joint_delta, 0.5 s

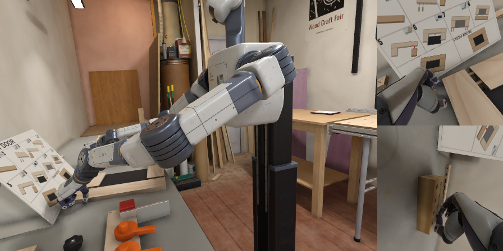R joints 42 34 -29 47 2 -26 -19, 742 -545 38, 33 -75 -57, 92 39 0, 0, tips 18 35 106, 19 54 108, 6 43 72, -10 40 64, -21 39 58. L joints 64 10 -87 58 46 -39 65, 685 -51 15, -2 -34 -94, -100 8 0, 19, tips 15 -23 124, 15 -70 125, 6 -43 74, -10 -40 66, -22 -39 60. Torso joints 785. Base. Camera 432 679 386, -25 -95 -18, -96 27 -8

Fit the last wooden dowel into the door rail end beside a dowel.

R503527494559542450479501t500504498i501497498m500500494r500500496l501501496 L500500500500500500500501t500500500i500501500m500500500r500501500l501500499 B500500500
